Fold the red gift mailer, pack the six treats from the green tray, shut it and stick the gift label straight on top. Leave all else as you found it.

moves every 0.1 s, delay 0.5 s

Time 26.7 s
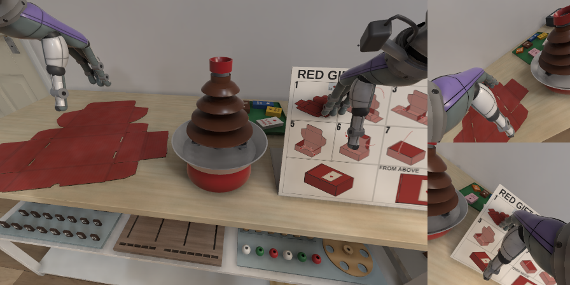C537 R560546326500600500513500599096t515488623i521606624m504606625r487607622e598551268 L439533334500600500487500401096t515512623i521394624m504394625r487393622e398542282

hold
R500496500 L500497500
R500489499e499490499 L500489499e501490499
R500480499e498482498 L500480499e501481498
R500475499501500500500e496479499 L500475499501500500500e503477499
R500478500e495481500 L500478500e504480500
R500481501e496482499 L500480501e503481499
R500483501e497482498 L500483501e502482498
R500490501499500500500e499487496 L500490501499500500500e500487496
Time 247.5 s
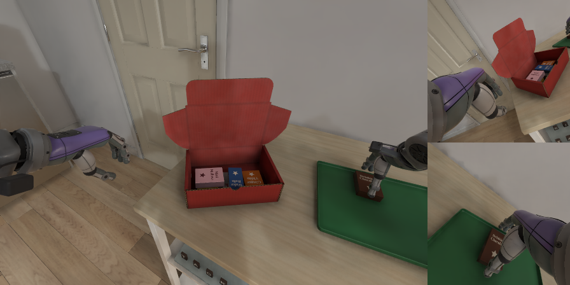C537 R610601340500600500548500588096t515491624i521602625m504602625r488603622e613559244 L447571323519595525462531413027t515474625i521433625m504433625r488432621e383569242

hold
Rt500506500i500502499m500495500r500495500
hold
Rt500505500m500495500r500495500
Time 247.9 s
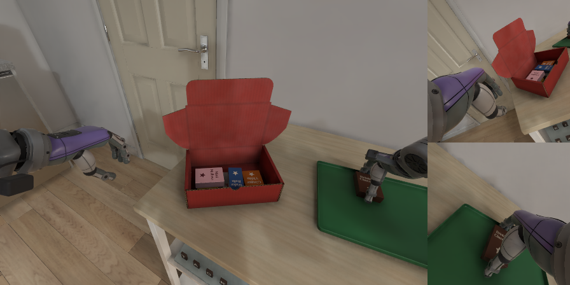C537 R609604338500600500548500588096t515491624i521602625m504602625r488603622e614560242 L447571323519595525462531413027t515474625i521433625m504433625r488432621e383569242

Rt500505500m500495500r500495500
Rt500506500i500503499m500495500r500495500
Rt500502500i500503499m500499500r499500500
Rt499507501i500499500m500499500r500499500
Rt499513501i500496501m500497500r500498500
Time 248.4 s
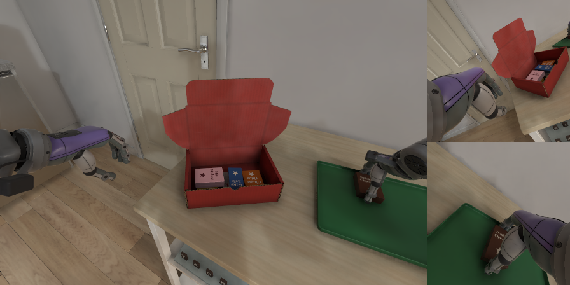C537 R609604338500600500548500588089t515496624i521601626m504599625r488599622e614560242 L447571323519595525462531413027t515474625i521433625m504433625r488432621e383569242

Rt500517501i500495501m500496500
Rt500516501i500497501m501495500r500497500
R500497500t500517501i500496501m501495500
R500492500i500497501
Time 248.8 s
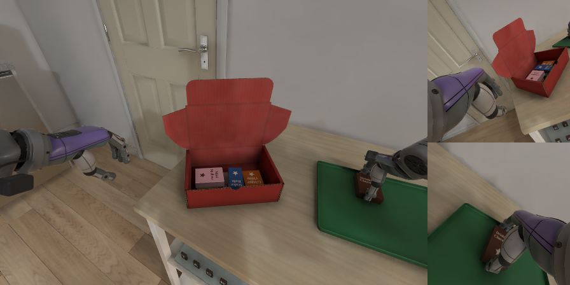C537 R609604338500600500548500588085t516498624i521601626m504596625r488596621e614560242 L447571323519595525462531413027t515474625i521433625m504433625r488432621e383569242

R501479500t499515501r500496501
R501464500i500496501m500494501
R490461501500498500500
R472472502500494500500
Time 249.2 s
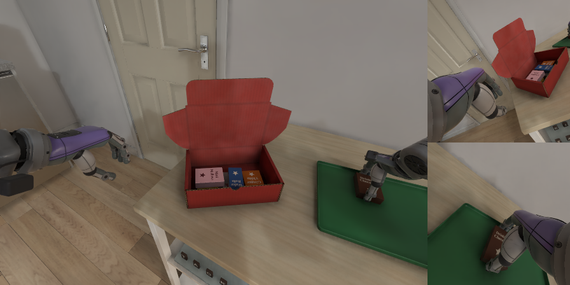C537 R609604338500600500548500588083t515500624i521598627m504596625r487596621e614560242 L447571323519595525462531413027t515474625i521433625m504433625r488432621e383569242

R460484503500491500500m500494500r501497500e495497513
R455487504500491500500e493498515
R453487504499490500500
R454488503499490500500
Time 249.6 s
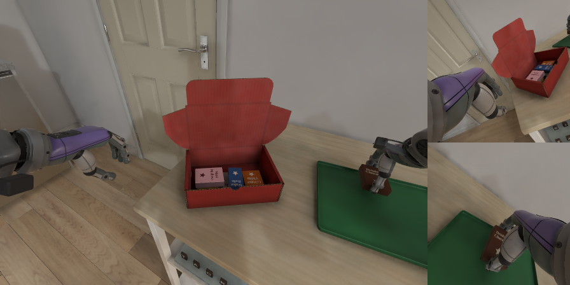C537 R609595338500600500548500588082t515500625i521599626m504596625r487597622e614557243 L447571323519595525462531413027t515474625i521433625m504433625r488432621e383569242

R455488503500490500500
R455488503500490500500
R454490504500490500500
R452496505500490501500
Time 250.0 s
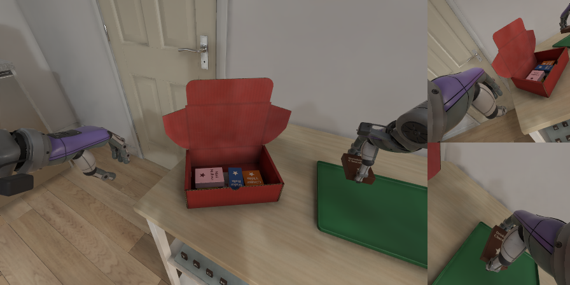C537 R594586339500600501538500593082t515500625i521599626m504596626r488597622e613556248 L447571323518595525462531413027t515474625i521433625m504433625r488432621e383569242

R453501505500491501500e482502520
R452503505500490500500
R452502505500490500500
R454503504500490500500
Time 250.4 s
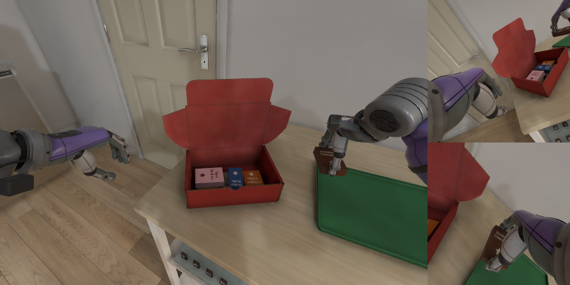C537 R571580341500600500521500598082t515500625i521599626m504596626r488597621e607557256 L447571323518595525462531413027t515474625i521433625m504433625r488432621e383569242

R454503504500490500500
R453502505500491501500t498515501i500497501r500496501
R463502504500493501500
R483501502
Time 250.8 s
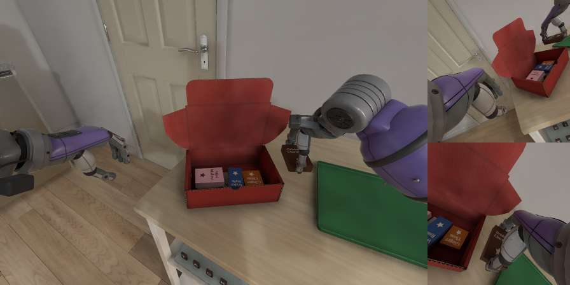C537 R550580343500600500507500600082t515500625i521599626m504596626r488597621e599558266 L447571323518595525462531413027t515474625i521433625m504433625r488432621e383569242

Rr501497500
hold
hold
R500500500500499500500
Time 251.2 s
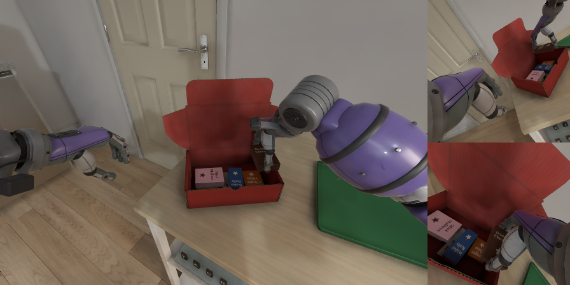C537 R532581344500600500494500600082t515500625i521599626m504596626r488597622e587560274 L447571323518595525462531413027t515474625i521433625m504433625r488432621e383569242

R500502500
R500513502e502502498
R500525505
R500531504
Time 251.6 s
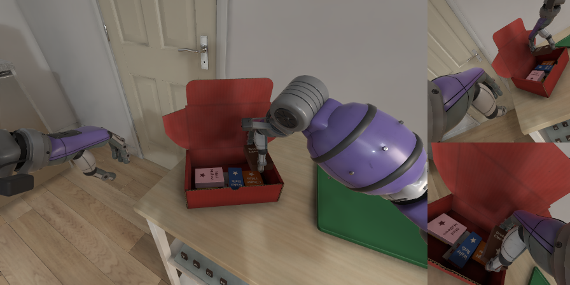C537 R528582345500600500491500600082t515500625i521599626m504596626r488597622e585560276 L447571323519595525462531413027t515474625i521433625m504433625r488432621e383569242

R500533501
R500527500
R500518500
R500510500
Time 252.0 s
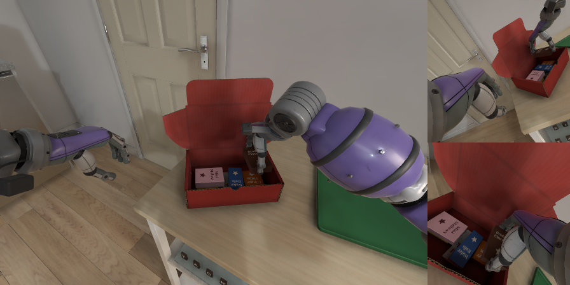C537 R528584345500600500490500600082t515500625i521599626m504596626r488597622e585560275 L447571323519595525462531413027t515474625i521433625m504433625r488432621e383569242

hold
hold
R500501500t500511501i500498501m501495500
Rt500504500i500499500m500498500r500499500
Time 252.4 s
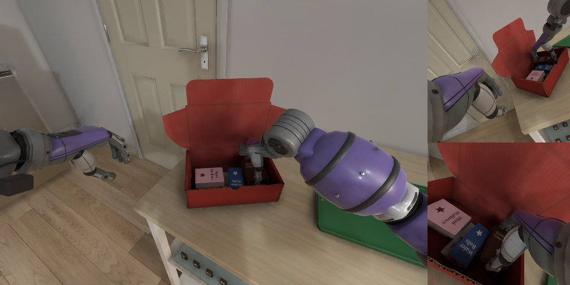C537 R528598346500600500491500600082t515500625i521599626m504596626r488597622e585566272 L447571323519595525462531413027t515474625i521433625m504433625r488432621e383569242

Rt500499500i500501500m500501500r500501500
R500499500t500499500m500501500r500501500
R500494500t500498500i500502499m500502500r500502500
R500487499t500498500i500501500m500503500r500503500
R500476498t500493499i500502499m500507500r500507500
R500468497t500493499i500503499
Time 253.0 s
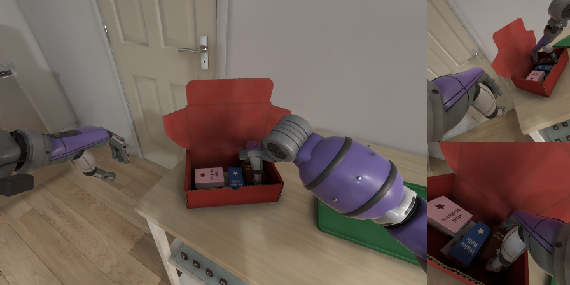C537 R528600346500600500491500600083t515500625i521598627m504596626r488597622e585567272 L447571323519595525462531413027t515474625i521433625m504433625r488432621e383569242

R500463497t500494499i500504499e502481508
R503465497500501500500i500504499
R519478497501507501500
R535492496501513503500
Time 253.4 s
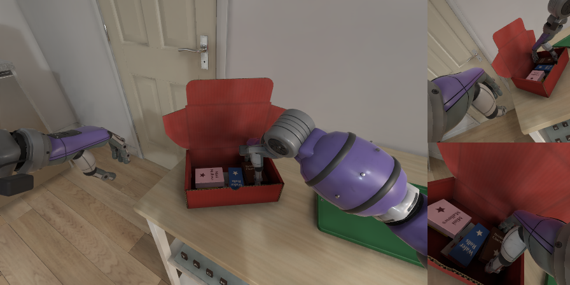C537 R528596346500600500491500600089t515496624i521601626m504600626r488600622e585566272 L447571323519595525462531413027t515474625i521433625m504433625r488432621e383569242

R542499495501516504500i500499500
R540499494501516504500
R532504486501516504500
R522509476501516504500i500503499
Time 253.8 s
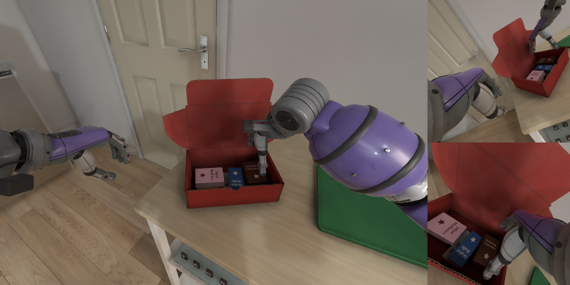C537 R529581345499600501492499600096t515489623i521605624m504605626r488605622e586560275 L447571323519595525462531413027t515474625i521433625m504433625r488432621e383569242

R513513467501517504500e517509478
R507514463501516504500
R505516462501516503500
R505517464501515503500
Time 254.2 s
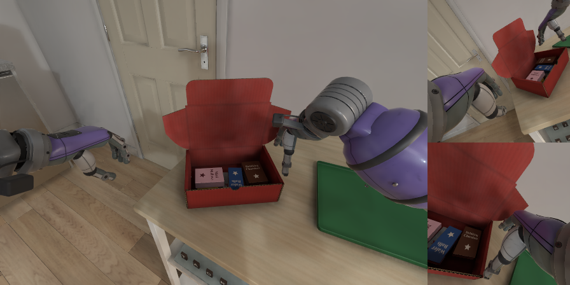C537 R546580342494600503516498599096t515489623i521601626m504605626r488605622e595560268 L447571323519595525462531413027t515474625i521433625m504433625r488432621e383569241

R503522477500509502500
R501527492499503501500
R499530499
R499529500e500507492
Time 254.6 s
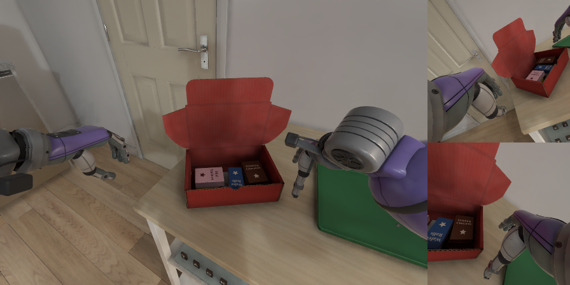C537 R551585328489599508540497592096t515489623i521602625m504605626r488605622e602564258 L447571323519595525462531413027t515474625i521433625m504433625r488432621e383569242

R500523500
R503517499
R507509498
R513503498500501500500
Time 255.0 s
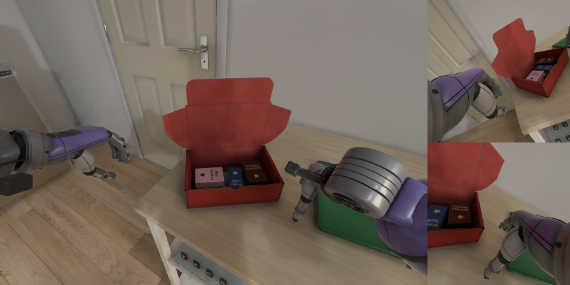C537 R552596320487599509550498586096t515489623i521602625m504605626r488605622e604570250 L447571323519595525462531413027t515474625i521433625m504433625r488432621e383569242

R518500498500503500500
R522500499500504500500
R526500500500505500500r499501500
R528500500500506500500
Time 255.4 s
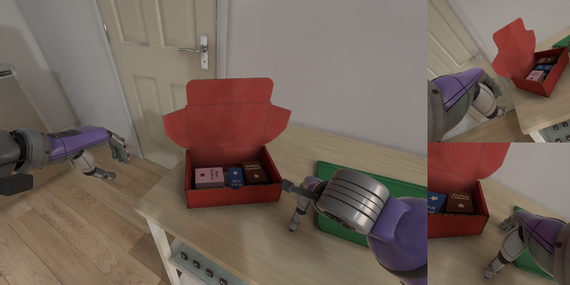C537 R553605320487599509550499587096t515489623i521602625m504605626r488605622e605572247 L447571323519595525462531413027t515474625i521433625m504433625r488432621e383569242

R530500500500506500500r498501500
R530500500500506500500e511488487
R530500500500506500500e510487489
R530500500500506500500
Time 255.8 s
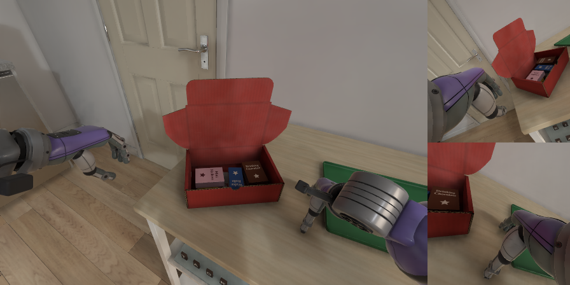C537 R560605319488599509553499585096t515489623i521602625m504605626r489605622e608571243 L447571323519595525462531413027t515474625i521433625m504433625r488432621e383569242

R530500500500506500500
R529500500500506499500
R530500500500505499500r500501500
R528500500500505500500
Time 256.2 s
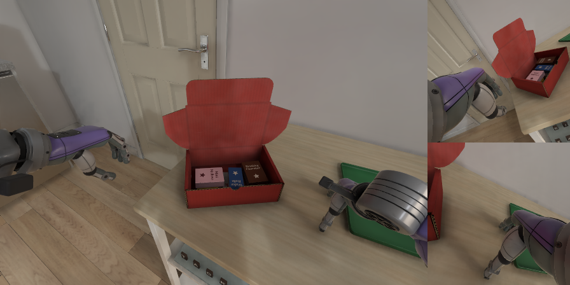C537 R574605319488599511561499579096t515489623i521603625m504605626r487606622e613567237 L447571323519595525462531413027t515474625i521433625m504433625r488432621e383569242

R517500500
hold
hold
hold
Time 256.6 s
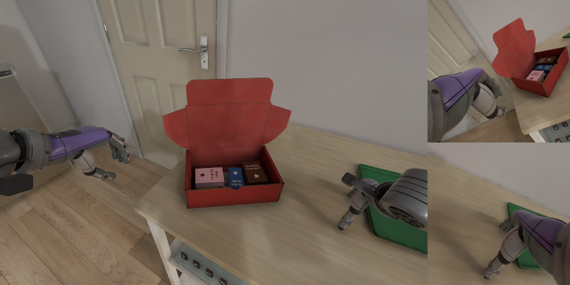C537 R587605319490599511568498574096t515489623i521603625m504605626r487605622e616562232 L447571323519595525462531413027t515474625i521433625m504433625r488432621e383569242

R513500500500504500500r500500499
R526500500500508500500
R532500500500509500500
R531500499500509500500
R531500499500509500500r500501500e503493496
